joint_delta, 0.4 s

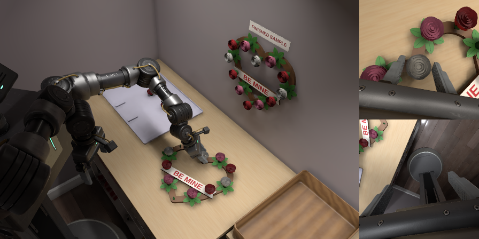R joints 135 0 -87 116 -69 41 -145, 317 22 418, 0 0 -100, 0 -100 0, 110. L joints 73 51 -96 95 -51 -36 138, 604 399 49, 49 13 -86, 25 -97 0, 54. Torso joints 773. Base. Camera 700 -454 1190, -16 67 -72, 98 22 -2

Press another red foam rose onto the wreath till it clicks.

R499500500502501498502500 L531509497517467515521500 T501 B500500500
